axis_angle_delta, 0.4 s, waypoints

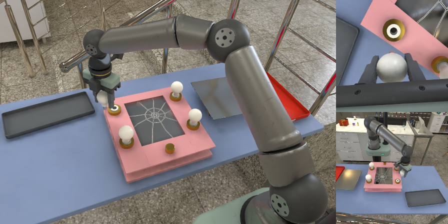R 588 300 1004, 0 0 -100, -78 -63 0, 46. Base. Camera -72 414 1626, 62 -34 -71, -41 -91 8

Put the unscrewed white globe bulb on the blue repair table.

position: -1.3 2.5 -0.5; rotation: 0.00 0.00 -1.00 51.0; gripper: 4.2
base: 0.0 0.0 0.0
